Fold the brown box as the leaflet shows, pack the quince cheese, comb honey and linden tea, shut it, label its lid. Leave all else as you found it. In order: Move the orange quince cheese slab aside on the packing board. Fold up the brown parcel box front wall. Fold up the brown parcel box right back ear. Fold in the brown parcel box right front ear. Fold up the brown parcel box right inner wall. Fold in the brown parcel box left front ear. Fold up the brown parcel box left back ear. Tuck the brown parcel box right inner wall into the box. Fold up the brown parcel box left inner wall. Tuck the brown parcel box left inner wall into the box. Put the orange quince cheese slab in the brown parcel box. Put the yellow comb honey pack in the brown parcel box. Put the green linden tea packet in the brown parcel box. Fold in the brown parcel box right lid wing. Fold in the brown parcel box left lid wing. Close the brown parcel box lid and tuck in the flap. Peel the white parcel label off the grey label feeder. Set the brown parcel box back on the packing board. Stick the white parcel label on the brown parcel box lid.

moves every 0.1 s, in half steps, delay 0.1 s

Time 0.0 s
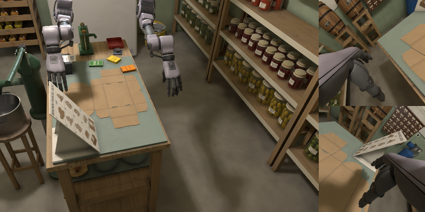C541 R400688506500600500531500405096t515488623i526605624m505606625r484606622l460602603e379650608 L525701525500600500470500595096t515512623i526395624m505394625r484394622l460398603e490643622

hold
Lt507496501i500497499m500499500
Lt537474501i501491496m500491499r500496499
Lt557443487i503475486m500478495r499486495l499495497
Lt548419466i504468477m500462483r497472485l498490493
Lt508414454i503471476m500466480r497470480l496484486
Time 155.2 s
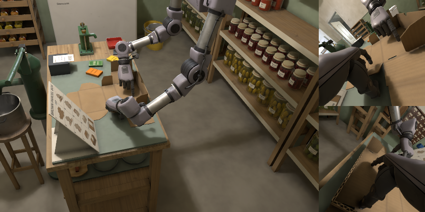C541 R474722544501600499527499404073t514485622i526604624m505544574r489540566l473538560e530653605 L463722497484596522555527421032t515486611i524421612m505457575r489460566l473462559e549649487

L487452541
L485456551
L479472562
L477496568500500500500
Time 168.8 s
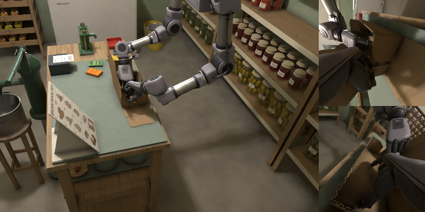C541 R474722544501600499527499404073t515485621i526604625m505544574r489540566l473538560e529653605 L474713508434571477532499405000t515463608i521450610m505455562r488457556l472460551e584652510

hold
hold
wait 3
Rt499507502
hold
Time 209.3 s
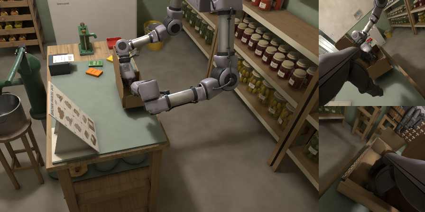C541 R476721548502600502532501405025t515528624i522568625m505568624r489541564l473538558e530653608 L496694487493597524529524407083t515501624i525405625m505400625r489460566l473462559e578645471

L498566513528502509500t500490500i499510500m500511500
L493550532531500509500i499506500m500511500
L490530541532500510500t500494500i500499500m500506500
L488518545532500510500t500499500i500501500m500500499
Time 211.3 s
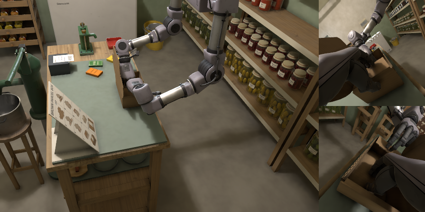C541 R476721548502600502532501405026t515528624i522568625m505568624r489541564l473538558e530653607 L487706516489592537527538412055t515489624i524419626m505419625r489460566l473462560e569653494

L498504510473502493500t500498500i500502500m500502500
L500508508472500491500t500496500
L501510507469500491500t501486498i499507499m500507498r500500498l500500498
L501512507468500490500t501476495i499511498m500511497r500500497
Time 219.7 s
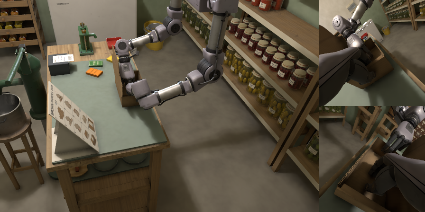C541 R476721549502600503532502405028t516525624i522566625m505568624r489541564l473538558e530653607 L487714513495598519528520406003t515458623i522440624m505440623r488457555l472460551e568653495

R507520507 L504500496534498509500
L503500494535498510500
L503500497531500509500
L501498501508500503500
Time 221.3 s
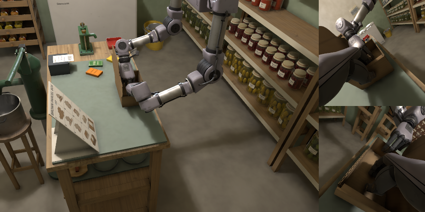C541 R476721549502600503532502405028t516525624i522566625m505568624r489541564l473538558e530653607 L487714513493597525528526407003t515458623i522440624m505440623r488457556l472460551e567653494

L503500497534500509500
L503500497531500509500
L501498501508500503500
L500496506484500496500
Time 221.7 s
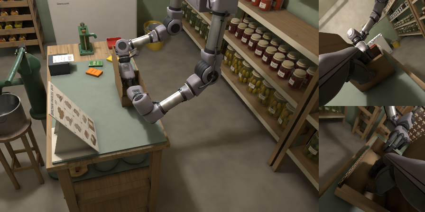C541 R476721549502600503532502405028t516525624i522566625m505568624r489541564l473538558e530653607 L487714513487588546525548416004t515458623i522439624m505439625r488457556l472460551e564652491

L501496507472500491500
L500496508469500491500
L500498508468500490500
L500500508469500491500
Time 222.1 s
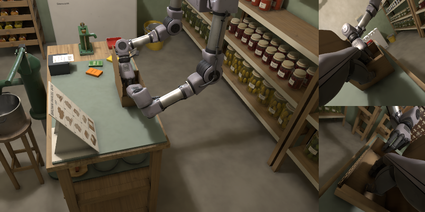C541 R476721549502600503532502405028t516524624i522566625m505568624r489541564l473538558e530653607 L487714513491595530527531409003t515458622i522439624m505439624r488457555l472460551e567653493

L501500504480498494500
hold
hold
L499506504t507469483i499517493m500514493
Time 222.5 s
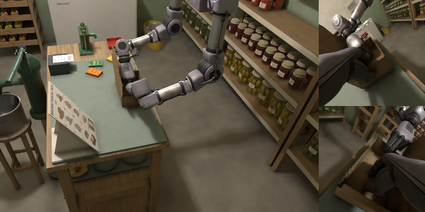C541 R476721549502600503532502405028t516525624i522566625m505568624r489541564l473538558e530653607 L487714513495599516529516406003t515458623i522440624m505440623r488457555l472460551e568653496

L497510508500498500500t506472485i499515494m500512494
L500518508t506474487i499514495m500511496
L501528510t505475488i499513495m500510496
L503538509t503474487i499511496m500509496
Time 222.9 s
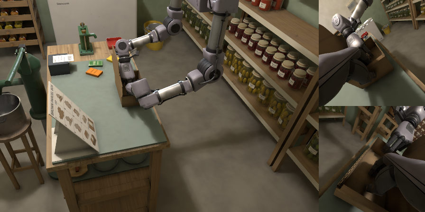C541 R476721549502600503532502405028t516524624i522566625m505568624r489541564l473538558e530653607 L487714513495599516529517406003t516459623i522441624m505441623r488457555l472460551e568653496

R508520509 L506546509
L506546509t503475488i499510496
Lt503475489i499510497
Lt503476489
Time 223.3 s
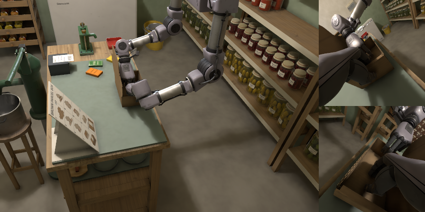C541 R476721548502600503532502405028t516523624i522565624m505567624r489541564l473538558e530653607 L487715513493598516528517406003t516459623i522441624m505440623r488456556l472460551e568653497

hold
R507516510r500499501 Lt502477490i499509497m500508497
R506506509t499499500i501507501m500505501 L504532510t502479491i499508497m500507497
R506490509t499496500i501510501m500508501r500500501l500500501 L503522509t502480492m500506497
R508450506t499493500i501511501m500509501r500500501 L503514509t502481493i499507498m500506498
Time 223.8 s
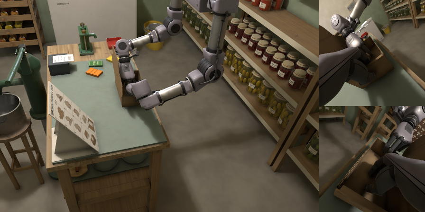C541 R476721548502600503532503405028t516523624i522566624m505568624r489540565l473538558e530654607 L487715513493599515528517406004t516459623i522441624m505440623r488456556l472460551e568653497

R510408502t500499500i500501500m500501500 L500506508t502482493m500506498
R514394506t500498500i500501500m500501500 L500506506t502483494m500506498
R517400517t500496500i500504500m500504500 Lt502485494
R519420545t500492500i501509500m500508500
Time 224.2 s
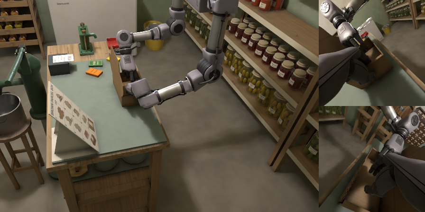C541 R478705549501600503532503405039t515519624i523574625m505574625r489540566l473538559e535654608 L487715514495599516529517406004t516458623i522439625m505439624r488457556l472460551e568653497

R520440578t500490500i501510500m500510500
R523456598t500489500i501511500m500510500
R521460596t500489500i501511500m500511500
R513476562t500489500i501511500m500511500
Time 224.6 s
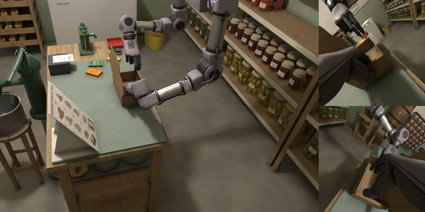C541 R482691563501600503532503405062t515508625i524586625m505586625r489540566l473538559e537653622 L487714514495599516530517406004t516458623i522439625m505439624r488457556l472460551e567653497

Rt500489500i501510500m500511500
Rt500489499m500511500
Rt501490498i501508499m500510500
R501500501i501506499
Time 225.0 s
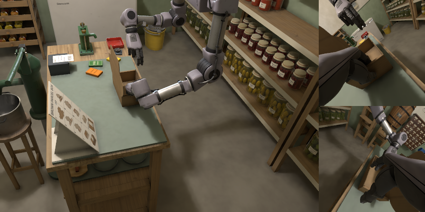C541 R483688571502600503532502405091t514494624i525599626m505600625r489540566l473538559e537651632 L487714514495599516530517406004t516458623i522439625m505439624r488457556l472460551e567653497

hold
Rt500499500 Lt501486495
hold
L503506500
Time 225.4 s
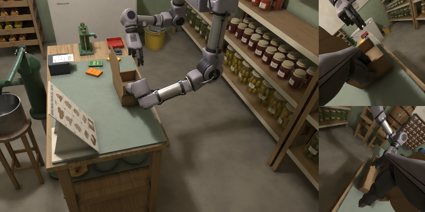C541 R484688571502600503532503405096t515487623i526605624m505606625r489540566l473538559e537651632 L487714514495599516530517406004t516458623i522439625m505439624r488457555l472460551e567653497

R500506500
R500514500e500514500 Le503514500
R500522500e499524501 Le504524499
R501524501e499528501 Le506528497
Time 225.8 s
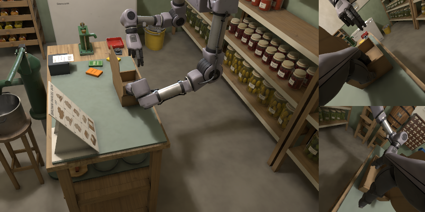C541 R483689571502600503532503405096t515488623i526605624m505606625r489540566l473538559e537652632 L487714514495599516530517406004t516458623i522439625m505439624r488457555l472460551e568654497

R499522501e499522501 Le504522499
Re500512500 L503508500
R500504500
hold
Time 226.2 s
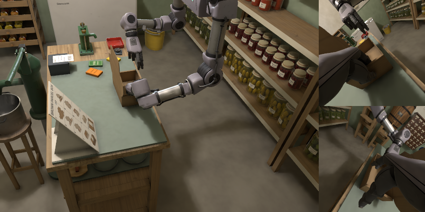C541 R483693571502600503532503405096t515488623i526605624m505606625r489540566l473538559e537657632 L487714514495599516530517406004t515458623i522439625m505439624r488457555l472460551e569659497

hold
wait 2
L506508500500498500500 B500502496
L507508499500496500500 B501504491
L511508497499494499500 B501506486
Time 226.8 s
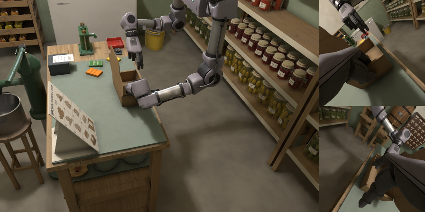C541 R483693571502600503532503405096t515488623i526605624m505606625r489540566l473538559e537657632 L487714514495599516530517406004t515458623i522439625m505439624r488457556l472460551e569658496

L511508497499494499500 B501506484
L511508497500494500500 B501506484
L510508499501496499500 B501505487
L507506499 B501503492
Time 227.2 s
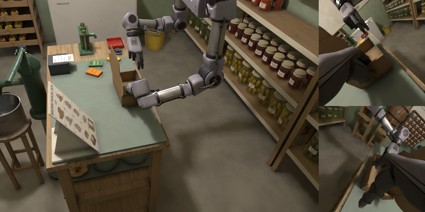C541 R484694571502600503528502404096t515488623i526605624m505606625r489540566l473538559e541657630 L487714514495599516530517406004t515458623i522439625m505439624r488457555l472460551e569658493

L506508500499498499500
hold
hold
R469504525499506501500t500501500i500499500m500499500 L501500501500500500500
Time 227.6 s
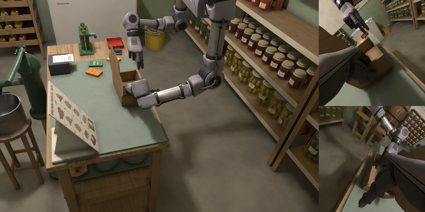C541 R484694572502600503526503404096t515488623i526605624m505606625r489540566l473538559e542657629 L487714514495599516530517406004t515458623i522439625m505439624r488457555l472460551e569658492

R436506549497512503500t500505501i500495501m500495500
R417508561497514503500t500507501i499493501m500492500
R416508554497514503500t500508501i499493500m500490500
R417510541497514503500t500507500i500495500m500495500
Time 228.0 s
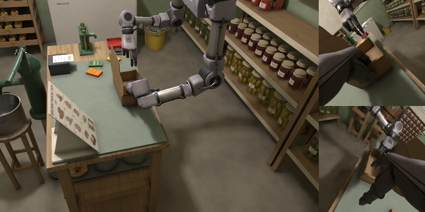C541 R473695580501600502520501402093t515493624i525600625m505601625r489540566l473538559e533654639 L487714515495599516530517406004t515458623i522438625m505439624r488457555l472460551e570658492

R416512532497516503500t499506500i500496500m500495500
R412516519500522503500m500498500
R412518507501528501500t500511501i500494501m500493500r500500498l500500498
R411518495501530501500t500501500i500499500m500499500r500500501l500499500
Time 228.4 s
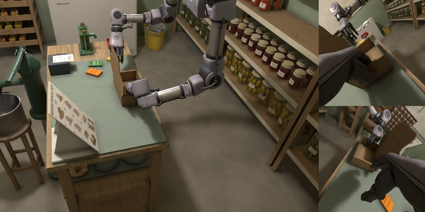C541 R455697587500600500507500400078t515501624i525594626m505594625r489540566l473538559e521652642 L487714515495599516530517406004t515458623i522439625m505439624r488457555l472460551e570658492

R408518486501532501500t500498500r500500501
R405520480501532501500l500500501
R407520479500532500500
R405522480499532501500
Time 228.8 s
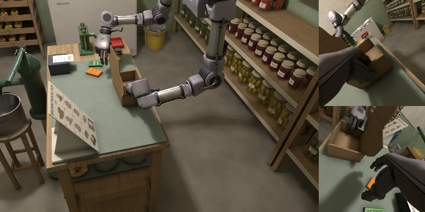C541 R436701584501600500485500401076t515502625i525593626m505593625r489540566l473537559e510651635 L487714515495599516530517406004t515458623i522438625m505439624r488457555l472460551e570658492

R411520483500530503500
R446512488501520501500
R480504494
hold
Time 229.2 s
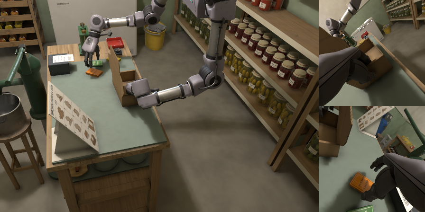C541 R419705581501600500465500406076t515501625i525593626m505593625r489540566l473538559e499649628 L487714514495599516530516406004t515458623i522438625m505439624r488457555l472460551e570658492

hold
hold
hold
R501528499
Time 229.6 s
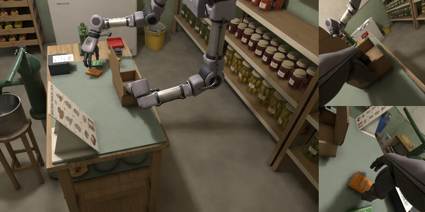C541 R418705581500600500465500406076t515501625i525593626m505593625r489540566l473538559e499649628 L487714514495599516530517406004t515458623i522438625m505439624r488457555l472460551e570658492

R501554499
R503562497
R501554499
R501546499
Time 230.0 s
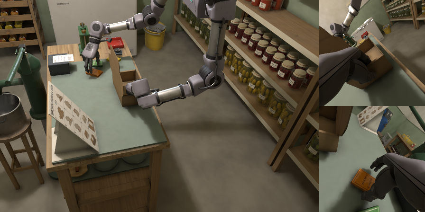C541 R419715581501600500465500406076t515501625i525593626m505593625r489540566l473538559e498649625 L487714514495599516530517406004t515458623i522438625m505439624r488457555l472460551e570658492

R501536501
R500522500
hold
hold
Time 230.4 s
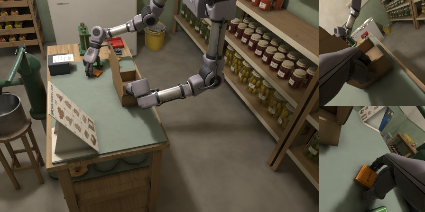C541 R419721581500600500465500406076t515501625i525593626m505593625r489540566l473538559e497649623 L487714514495599516530517406004t515458623i522438625m505439624r488457555l472460551e570658492

Rt500501500i500499500m500498500
Rt500504500i500495500m500494500
Rt500508500i499492500m500491500
Rt500510500i499490500m500490500
Rt500511500i499490500m500490500
Rt500509500i499495500m500495500
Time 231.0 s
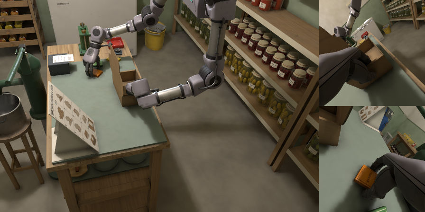C541 R419721581500600500465500406060t515509625i524585626m505584625r489540566l473538559e497649623 L487714514495599516530517406004t515458623i522438625m505439624r488457555l472460551e570658492

Rt500498500i500499500m500499500
Rt501503500i500498500m500498500r500500499
Rt501508499i500496499m500496499r500500497l500500498
Rt501513498i500494499m500494498
Rm500494499r500500497l500500497
Rt500513499i499493500m500492499r500500497
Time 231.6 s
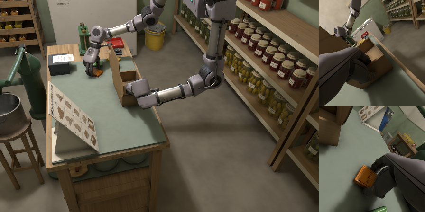C541 R419721581500600500465500406052t515513624i523580625m505580625r489540563l473538558e497649623 L487714514495599516530517406004t515458623i522438625m505439624r488457555l472460551e570658492

Rr500500497l500500498
Rr500500497l500500498
Rt501514498r500501497l500500498
hold
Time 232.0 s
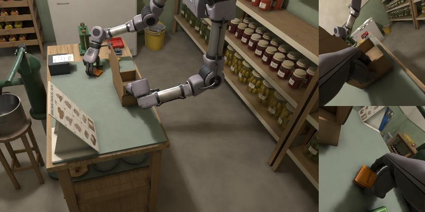C541 R419721580500600500465500406051t514513624i523579626m505579625r489540560l473538555e497649623 L487714514495599516530517406004t515458623i522438625m505439624r488457555l472460551e570658492

Rr500501498l500501498
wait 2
Rr500501499l500501498
hold
R499498501 Lt502487494m500508496
hold
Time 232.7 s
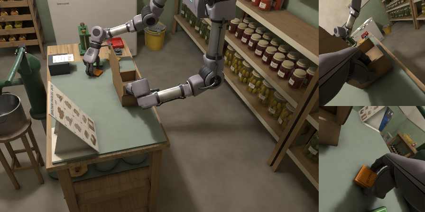C541 R419721581500600500465500406051t515513624i523579626m505579625r488542556l472539551e497649623 L487714514495599516530517406004t515458623i522438625m505439624r488457555l472460551e570658492

hold
hold
R500458500
R503418500
R516408504501496501500
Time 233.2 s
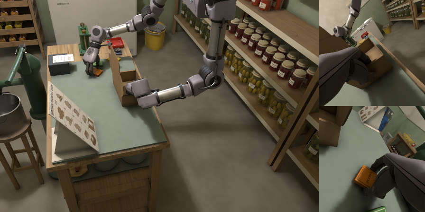C541 R419718580500600500465500406051t515513624i523579626m505579625r488542556l472539551e497649624 L487714514495599516530517406004t516458623i522439625m505439624r488457555l472460551e570658492

R535426507500490500500
R562448512499480499500
R580466517499470499500
R595480520499466499500
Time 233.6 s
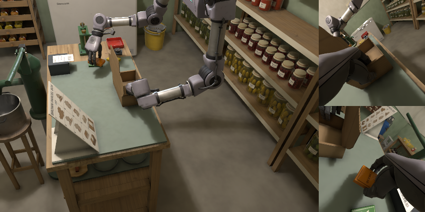C541 R426702582499600500472500404051t515513624i523579626m505579625r488542556l472539551e504651631 L487714514495599516530517406004t516458623i522439625m505439624r488457555l472460551e570658492

R599484518500466500500
R597486514501466499500
R593488504500466497500
R584490488499468499500
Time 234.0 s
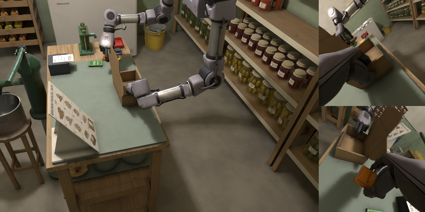C541 R446698586499600500496500400051t515513624i523579626m505579625r488542556l472539551e516652640 L487714515495599516530517406004t516458623i522439625m505439624r488457555l472460551e569658492

R574492470499470499500
R557496444499476499500
R545498426500480497500
R538500410501482499500
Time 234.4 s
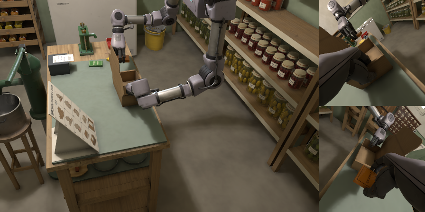C541 R461696580499600500517500401051t515513624i523579626m505579625r488542556l472539551e525654637 L487714515495599516530517406004t516459623i522439625m505439624r488457555l472460551e570658492

R532500401500482500500
R529500401499482499500
R527506404499484499500
R521528418500488500500
